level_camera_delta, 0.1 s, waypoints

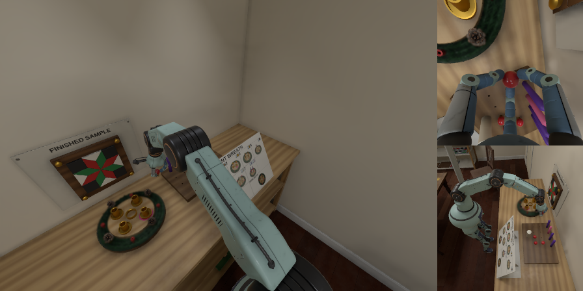R -334 650 634, -22 97 14, 5 -13 99, 26, tips 0 -20 146, 19 11 146, -19 11 146. Base. Camera 782, 0 60 80, 100 0 0

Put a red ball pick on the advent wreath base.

R471498481500499500486t500512495i484491492m516491492 B500501500
